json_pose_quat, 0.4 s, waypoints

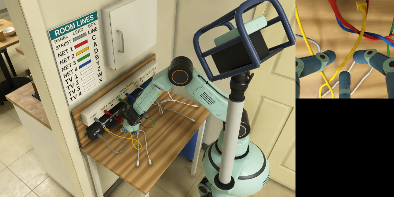R 516 164 97, 38 -22 -90, -51 -86 0, 29, tips 0 -23 146, 19 11 146, -20 11 146. Base. Camera -186 913 1200, 46 -61 -64, -80 -60 -1
{"arm": {"position": [0.516, 0.164, 0.097], "rotation": [0.059, 0.939, -0.259, 0.217], "gripper": 0.029, "thumb": [0.000, -0.023, 0.146], "index": [0.019, 0.011, 0.146], "middle": [-0.020, 0.011, 0.146]}, "base": [0.000, 0.000, 0.000]}

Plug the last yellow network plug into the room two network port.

{"arm": {"position": [0.516, 0.164, 0.094], "rotation": [0.062, 0.940, -0.257, 0.216], "thumb": [0.000, -0.021, 0.146], "index": [0.018, 0.011, 0.146], "middle": [-0.018, 0.010, 0.146]}, "base": [0.001, 0.000, 0.000]}
